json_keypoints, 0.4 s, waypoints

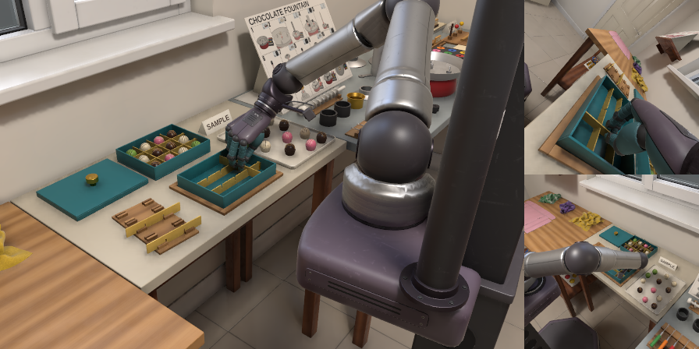R 472 -205 788, 24 11 -97, 14 98 14, 0, tips 15 41 124, 23 51 125, 7 52 125, -10 38 59, -20 38 54. Camera -114 718 1430, 42 -74 -52, -86 -50 2
{"arm": {"points": [443.2, -218.2, 904.3, 470.2, -215.3, 787.0, 473.1, -195.7, 789.9], "thumb": [15.0, 40.9, 123.7], "index": [23.3, 50.7, 125.4], "middle": [6.6, 51.7, 124.9], "ring": [-9.5, 38.0, 58.8], "little": [-20.3, 37.7, 54.1]}}

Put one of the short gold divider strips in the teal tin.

{"arm": {"points": [443.3, -217.8, 899.6, 470.3, -214.9, 782.3, 473.2, -195.3, 785.2], "thumb": [22.0, 79.0, 100.7], "index": [17.3, 28.7, 113.4], "middle": [4.6, 32.7, 112.9], "ring": [-9.7, 37.7, 58.6], "little": [-20.3, 37.7, 55.1]}}
